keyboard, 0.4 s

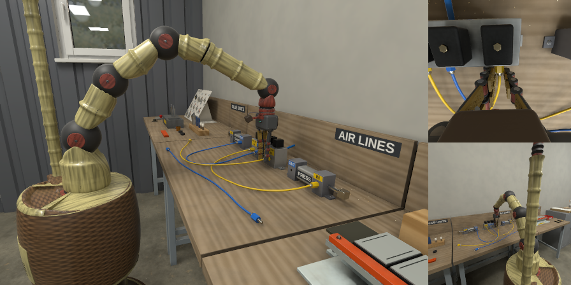R 210 317 980, 0 100 0, 34 0 -94, 16. Base. Camera 365, 0 25 97, 100 0 0

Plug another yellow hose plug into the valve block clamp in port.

> d13 r2 w4 l1 x16
